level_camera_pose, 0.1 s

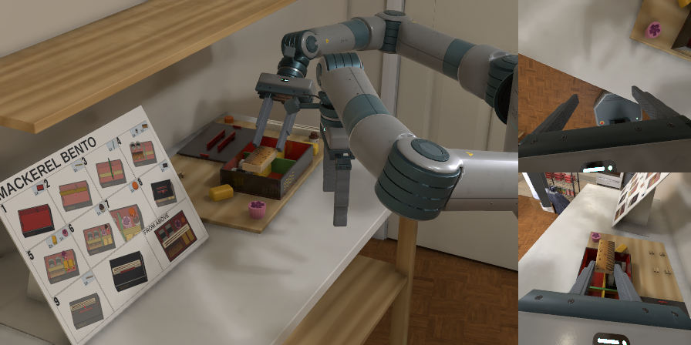R 20 777 1733, -29 66 -69, -92 -1 38, 46. L 143 755 1411, 0 100 0, -7 0 100, 128. Base. Camera 880, 0 44 90, 100 0 0
R505694683471566431408499538046 L536689603500600500493500600128 B500500500

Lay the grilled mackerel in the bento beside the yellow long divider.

R513695686471566431408500539042
